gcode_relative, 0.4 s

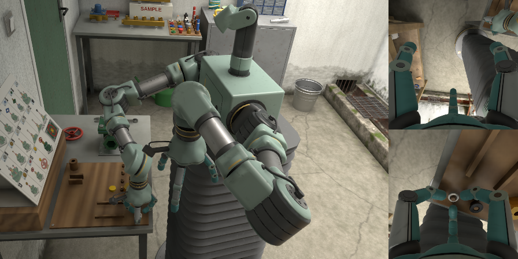R 354 72 9, 0 0 -100, -24 -97 0, 30, tips 0 -23 133, 20 11 133, -20 11 132. L 278 299 366, 0 0 -100, 50 -87 0, 142, tips 0 82 147, 71 -41 147, -71 -41 147. Base. Camera 487 890 967, -29 -77 -57, -95 29 9

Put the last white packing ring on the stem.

T1 G91 G1 X0.0 Y0.3 Z-3.1 A0.0 B0.0 C0.0 S28.7
T1 M100 (thumb) 0.0 2.9 0.8
T1 M100 (index) -2.1 -0.7 0.8
T1 M100 (middle) 2.0 -1.1 0.0
